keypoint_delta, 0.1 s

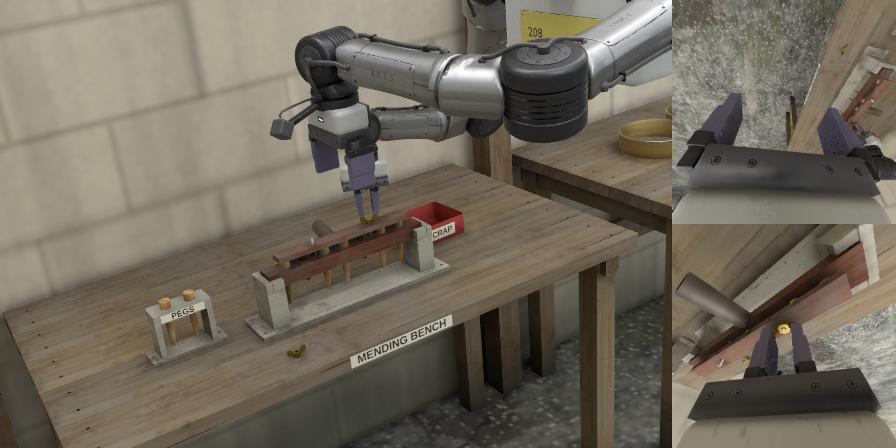R -18 673 1641, 1 100 0, 100 -1 9, 20. L -42 425 1187, 0 100 0, -50 0 87, 94. Base. Camera 862, -5 39 92, 99 13 0

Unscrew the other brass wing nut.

R500500500504500521496500479 L500500500
